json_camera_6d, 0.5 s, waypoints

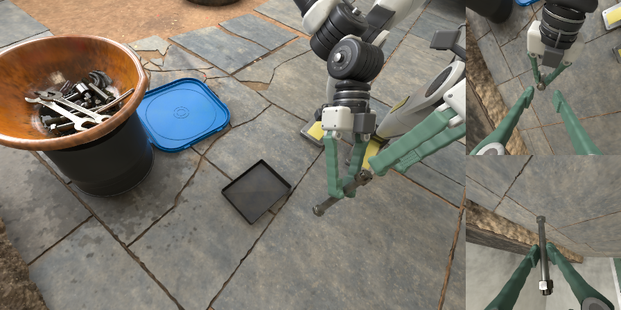R 218 71 467, -5 99 10, 92 1 40, 14. L 260 12 381, -34 56 76, 90 -4 43, 42. Camera 747, 8 -55 -83
{"right": {"position": [0.218, 0.071, 0.467], "rotation": [-0.393, -0.111, 0.913, 0.918, 0.008, 0.396], "gripper": 0.014}, "left": {"position": [0.260, 0.012, 0.381], "rotation": [-0.276, -0.826, 0.491, 0.900, -0.043, 0.433], "gripper": 0.042}}

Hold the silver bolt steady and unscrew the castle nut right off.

{"right": {"position": [0.218, 0.071, 0.467], "rotation": [-0.395, -0.111, 0.912, 0.917, 0.010, 0.398], "gripper": 0.000}, "left": {"position": [0.259, 0.012, 0.381], "rotation": [-0.276, -0.826, 0.491, 0.900, -0.043, 0.433], "gripper": 0.042}}
